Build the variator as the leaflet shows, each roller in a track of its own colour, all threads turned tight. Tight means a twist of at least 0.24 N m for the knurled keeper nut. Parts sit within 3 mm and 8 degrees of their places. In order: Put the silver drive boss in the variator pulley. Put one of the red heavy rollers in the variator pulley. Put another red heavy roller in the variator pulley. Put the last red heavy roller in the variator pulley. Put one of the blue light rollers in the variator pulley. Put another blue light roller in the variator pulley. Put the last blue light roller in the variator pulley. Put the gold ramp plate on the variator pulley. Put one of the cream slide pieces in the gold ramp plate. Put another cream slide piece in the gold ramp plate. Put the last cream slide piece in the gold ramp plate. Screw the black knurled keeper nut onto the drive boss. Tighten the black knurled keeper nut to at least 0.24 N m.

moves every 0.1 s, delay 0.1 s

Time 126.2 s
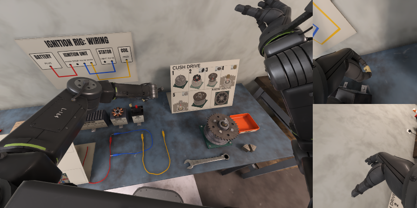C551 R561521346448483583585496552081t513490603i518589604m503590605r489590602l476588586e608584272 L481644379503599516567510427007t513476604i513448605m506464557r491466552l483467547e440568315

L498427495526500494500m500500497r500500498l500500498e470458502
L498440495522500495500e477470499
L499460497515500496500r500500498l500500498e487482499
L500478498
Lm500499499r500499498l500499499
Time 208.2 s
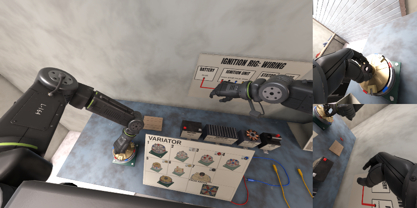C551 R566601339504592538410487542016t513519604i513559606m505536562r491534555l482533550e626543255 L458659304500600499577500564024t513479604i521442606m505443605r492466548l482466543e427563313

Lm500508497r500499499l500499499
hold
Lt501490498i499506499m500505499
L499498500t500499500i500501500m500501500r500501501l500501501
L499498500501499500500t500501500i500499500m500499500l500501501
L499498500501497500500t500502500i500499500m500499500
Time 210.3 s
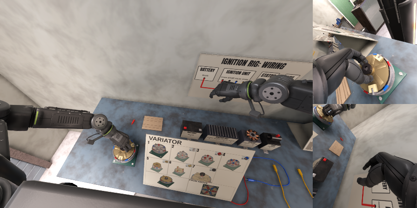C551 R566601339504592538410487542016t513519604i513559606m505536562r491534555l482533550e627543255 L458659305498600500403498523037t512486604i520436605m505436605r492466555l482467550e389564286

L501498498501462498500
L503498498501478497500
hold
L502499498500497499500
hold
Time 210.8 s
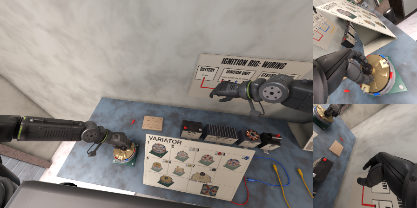C551 R566601339504592538410487542016t513519604i513559606m505536562r491534555l482533550e627543256 L458658305500600500401500489037t512486604i520436605m505436605r492466555l482467550e386564281

L500499499
Lt500498500i500502500m500502500
L500500499t500495500i500504500m500505500
Li500504500
Lt500495500i500504500m500505500
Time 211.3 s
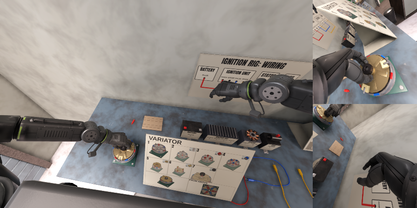C551 R566601339504592538410487542016t513519604i513559606m505536562r491534555l482533550e627543255 L458658304500600500401500489030t513482605i520439605m505440605r492466555l482467550e386564281

L500500499500501500500t500496500i500504500m500505500e500504498
L500500499500511500500t500501500i500504500m500505500e502505501
L499501499500523500500t500495499i499501500m500502499
L500500498500540500500t501487497i499504499m500504498r500500498l500500498
L500500498500555500500t501481495i499508498m500507497l501500498
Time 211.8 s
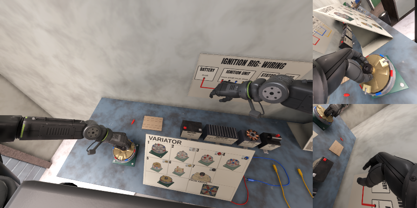C551 R566601339504592538410487542016t513519604i513559606m505536562r491534555l482533550e626543256 L458659305499600500400499502027t513481604i520440605m505442605r492466555l482467550e386566281

L500499498500564499500m500508497r500500497
L501499498499569499500i499510497m500509497l501500498e533510536
L501499498499571499500r500500498
L500499498499571500500i499510498r500500498l500500498e543503541
L500499498500571500500t502483495i499509498r500500498l500500498e546499540
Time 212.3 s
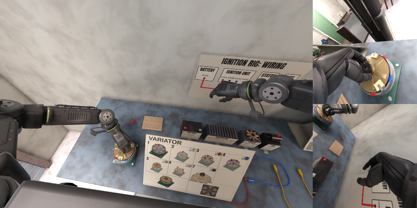C551 R566601339504592538410487542016t513519604i513559606m505536562r491534555l482533550e627543255 L458659304501600501446500584025t512479604i520442605m505442605r492466552l483467546e398570294

L499499499500571500500
L499499499500571501500r500500498l500500498e550492536
L499499499500571501500e555486536
L499499499500571501500e557479534
L499499500500569501500r500499498l500499499e556477529
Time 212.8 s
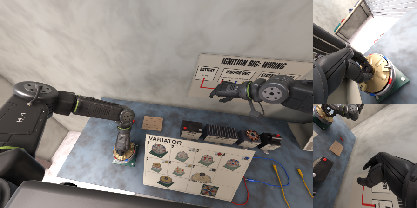C551 R566601339504592538410487542016t513519604i513559606m505536562r491534555l482533550e626543255 L459659304501600500538500592025t513480604i520442605m505443605r492466549l482467544e417567308

L498499500501552501500
hold
Lt501485496i499507498m500506498r499499499l500499500
Lt501483496i499508498m500507498
Lt501485496m500506498
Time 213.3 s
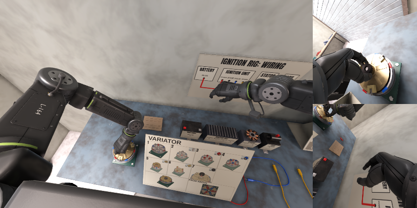C551 R566601339504592538410487542016t513519604i513559606m505536562r491534555l482533550e626543255 L458659304501600500574500567025t513479604i520441605m505443605r492465548l482466543e426563313

L499499500500501500500t501483495m500508497r500499499
L499499500t502482495i499509498
hold
Lt501486497i499507499m500507498
Lt500495499i500503499m500503499
L499498500t500501500i500499500m500499500
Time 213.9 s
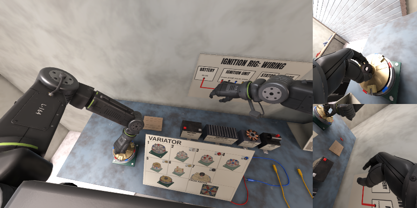C551 R566601339504592538410487542016t513519604i513559606m505536562r491534555l482533550e626543255 L458659304500600499575500566025t512480604i520441605m505442605r491464547l482465543e427563313

L499498500500498500500t500501500i500499500m500499500
L499498500500495500500t500502500i500498500m500498500
L499499500500487500500t500502500i500498500m500498500
L499499499500477500500t500504500i500496500m500496500
L499500499501461500500i500497500e479503492
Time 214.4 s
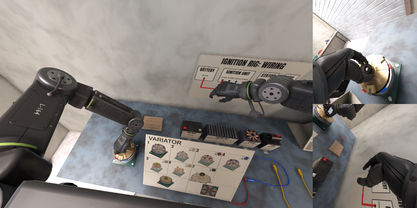C551 R566601339504592538410487542016t513519604i513559606m505536562r491534555l482533550e626543255 L458659304500600499567500574032t512483604i520438605m505438606r491464547l482465543e425563313

L499500498500447500500i500499500r500501501l500500501
L499500499500436500500r500502503l500501503e461504482
L499500499500431499500t501501500i499500500r500502505
L499499500500429499500l501501505e448509468
L498499499500428499500i500499500
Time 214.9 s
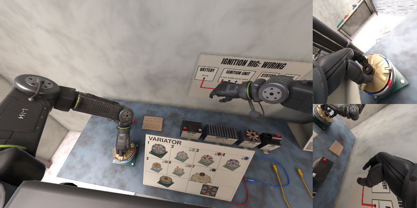C551 R566601339504592538410487542016t513519604i513559606m505536562r491534555l482533550e626543255 L459659304500600500493500600037t512485604i520437605m505436606r492466551l482467547e411565305

L498499500500428500500r500500502l501501503
L498499499500428500500e454500461
L499499500500428499500r500500502l500500501
L499499499500429499500r500500502
L499500499500433499500e468497463
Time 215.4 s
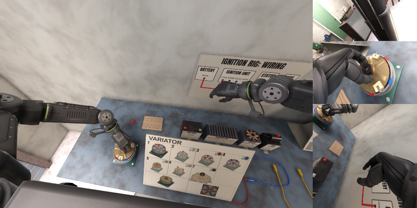C551 R566601339504592538410487542016t513519604i513559606m505536562r491534555l482533550e627543255 L458659304499600501413499550037t513486604i520436605m505436606r492466554l482467550e393565290

L499500499501438499500e473501464
L500498498501452498500r500500501
L502497498501470498500
hold
hold
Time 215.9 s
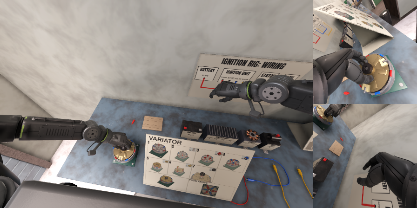C551 R566601339504592538410487542016t513519604i513559606m505536562r491534555l482533550e627543256 L458659305499600500400499493037t513486604i520436605m505436606r492466555l482467550e386565281

L501499499500498499500
hold
hold
hold
L500500498t500495500i500505500m500506500
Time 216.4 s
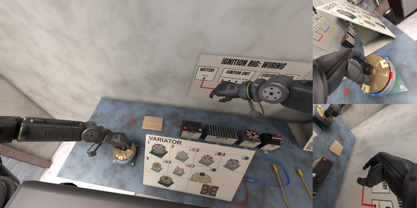C551 R566601339504592538410487542016t513519604i513559606m505536562r491534555l482533550e627543255 L458659304500600500400500490037t513486604i520436605m505436606r492466555l482467550e386565280

L500501499
Lt500495500i500505500m500506500
L500500499500502500500t500496500i500505500m500506500
L500500499500512500500t500501500i500501500m500501500
L500500499500525500500t500494499i499503499m500504498r500500499
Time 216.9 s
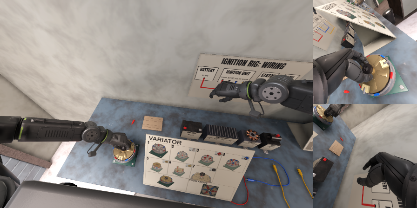C551 R566601339504592538410487542016t513519604i513559606m505536562r491534555l482533550e626543255 L458659304500600500400500493027t513482605i520441606m505442606r492466555l482467550e386565281

L499500499500543500500t501486497i499506498m500506497r500500497l500500498
L500500498500557500500t501482495i499510497m500509496
L500499498500566499500l501500498
L500499498500570499500t501485496r500500498l501499498e535510537
L500499498499571499500r500500498
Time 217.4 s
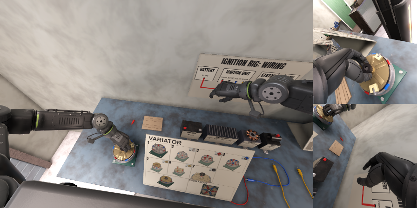C551 R566601339504592538410487542016t513519604i513559606m505536562r491534555l482533550e626543255 L458659304500600501421499561024t512479604i521441605m505442605r492466552l482467547e393569289

L500499498499571500500r500500498l500500498
L500499499499571500500r500500498l500500498e546503538
L500499499500571501500e549496538
L499499499500572501500t502484495r500500498l500500498e553488538
L499499499500572501500e556481536
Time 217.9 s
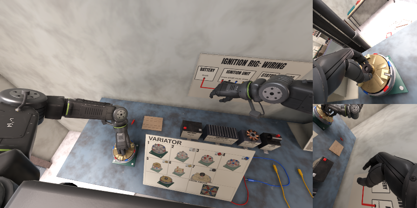C551 R566601339504592538410487542016t513519604i513559606m505536562r491534555l482533550e626542255 L459659304501600500496500600025t513480604i521442605m505443605r492466550l482466545e406570301

L499499500500572501500e555481531
L499499500500568501500r500499499l500499499e555477527
L499499500500550501500
hold
hold
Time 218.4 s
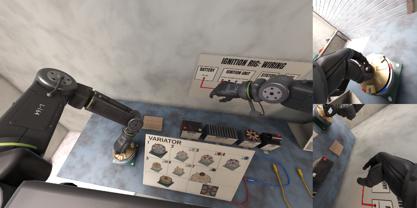C551 R566601339504592538410487542016t513519604i513559606m505536562r491534555l482533550e626543255 L458659304500600499576500565024t514479604i521442605m506443605r492465548l482465543e427562314

L498499500501504500500r499499499
hold
hold
L499499500
Lt501488497i499506499m500506498
L499498500t500496499i500502499m500502499
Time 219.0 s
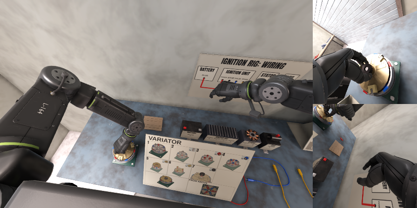C551 R566601339504592538410487542016t513519604i513559606m505536562r491534555l482533550e626543255 L458659304500600499578500562025t513480604i521441605m505442605r491465547l482465543e429562314

Lt500501500i500499500m500499500
L499498500500497499500t500501500i500499500m500499500
L499498500500494499500t500502500i500498500m500499500
L499499500500488500500t500502500i500498500m500498500
L499500499500480500500t500504500i500497500m500497500
L499500499500467500500t500503500i500498500m500497499e483503494
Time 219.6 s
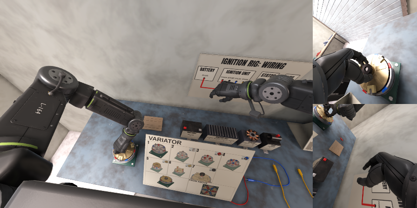C551 R566601339504592538410487542016t513519604i513559606m505536562r491534555l482533550e626543255 L458659304500600499571500570032t513483604i521438605m505439605r491465547l482465543e426562313

L499500499500454500500m500497500r500500501l500500501
L499499499501446500500i499499500r501502503l500501503
L499500499500442500500r500501505e463503483
L499500499500440499500l501501504e458509477
L499500499500439499500r500500502l501501503
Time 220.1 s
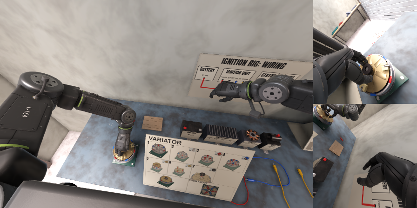C551 R566601339504592538410487542016t513519604i513559606m505536562r491534555l482533550e626543255 L459659304500600500510500600036t513485604i520437605m505436605r491466552l482466546e415564308

L499499499500439500500r500500502l501501503
L498499499500442500500
L499499499500458500500r500500502
L499499500500476499500r500500502l500500501
hold
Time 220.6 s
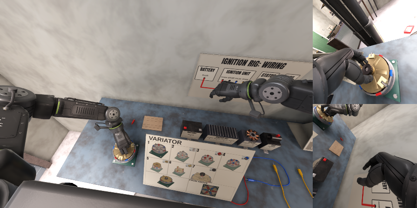C551 R566601339504592538410487542016t513519604i513559606m505536562r491534555l482533550e627543255 L459659304499600500447500585036t513485604i520437605m505436605r492466554l482467549e402566299

hold
hold
hold
L500500498t500498501i500502501m500503500
Lt500496501i500504501m500505500
Lt500495500i500505500m500505500
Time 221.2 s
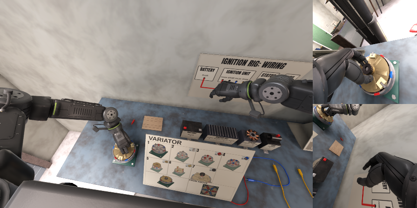C551 R566601339504592538410487542016t513519604i513559606m505536562r491534555l482533550e627543255 L458659304500600500443500582034t513484604i520437605m505437605r492466555l482467550e400566297

L500500499500501500500t500495500i500506500m500505500
L500500499500510500500t500495500i500507500m500505500
L499500499500521500500t500494499i500503499m500503499
L499500499500536500500t501481494i499509497m500508496r500500498l500499498e525500519
L499500500500547500500t503468487i498515494m499514493l501500498
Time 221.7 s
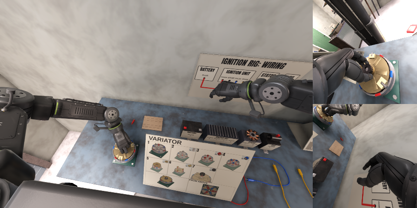C551 R566601339504592538410487542016t513519604i513559606m505536562r491534555l482533550e627543255 L458659304501600500454500589026t513481605i520442606m505442606r492466555l482467550e403566300

L500500500500555500500t503466485i498517494m499516493r500500497
L500500499500559500500t503466485i497518494m499517493l501500498e539498524
L500499499501560501500r500500498
L500499499501561501500r500500498l500500498e541496521
L500500499500561501500r500500498l500500498e542491520
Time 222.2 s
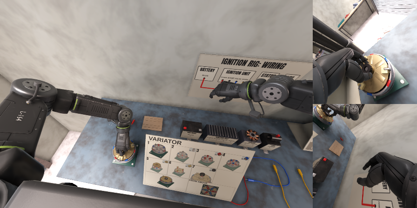C551 R566601339504592538410487542016t513519604i513559606m505536562r491534555l482533550e626543255 L458659304501600500527500596023t515478604i519442605m503443604r492466552l483467547e417566309

L499500499500558501500e543486519
L499499500500542500500t496467485i499520493m502515494r500500498l500500498
hold
L499499500500510500500t492468485m501514494r500499498l500499499
hold
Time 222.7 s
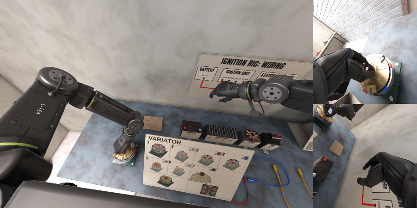C551 R566601339504592538410487542016t513519604i513559606m505536562r491534555l482533550e626543256 L458659304501600500576500564022t520478604i520442605m505444605r492466549l482467544e427562314

hold
Lt492468486i497518494r500499499l500499499
Lt497475491i497513496m501512495
Lt497491498i499505499m501504499
L499499499t500501500i500499500m500499500r500501501l500501501
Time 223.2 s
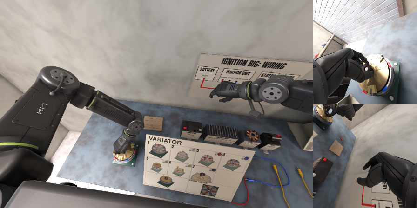C551 R566601339504592538410487542016t513519604i513559606m505536562r491534555l482533550e626543255 L458659304500600500577500563023t519478604i521442605m503444605r492465547l482465543e428562314

L499499499500499500500t500501500
L499499500500496500500t500501500i500498500m500498500
L500499499500488500500t499502500i500498500m500498500
L500499499500479500500t498506500i500495500m500495500r500500501l500500501e491501497
L499499499500465500500t496506500i499495500m501493500r500500502l501501502
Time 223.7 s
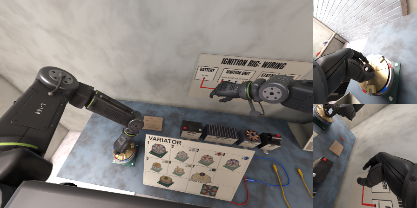C551 R566601339504592538410487542016t513519604i513559606m505536562r491534555l482533550e626543255 L458659304500600500571500571030t519482604i521439606m503440605r492466549l482466544e426562313

L499499499500453500500t495505500m501495500r500499504l501501504
L499500499500444500500t496502500i499499500m502498500r500500503e467505486
L498500499500443500500t497500500r500500503l500500503
L498500499500457500500t498500500l500500502
L499499500r500500502
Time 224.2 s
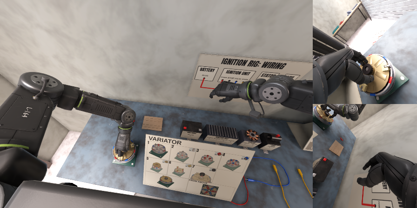C551 R566601339504592538410487542016t513519604i513559606m505536562r491534555l482533550e627543255 L458659304500600500511500599038t513486604i520435606m505435605r492466553l482467549e415564308

L499499500500489499500l500500501
Lr500500502
L500500499
L500500499500500500500
Lt500497500i500503500m500503500
L500500500t500495500i500505500m500505500
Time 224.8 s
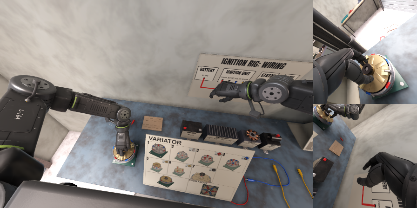C551 R566601339504592538410487542016t513519604i513559606m505536562r491534555l482533550e626543255 L458659304501600500502500600038t513486604i520436606m505435605r492466556l482467550e413564307

L500501501i500506500m500505500
Lt500496500i500506500m500505500
Lt500496500i500501500m500501500
Lt500496500
L500500501t500496500
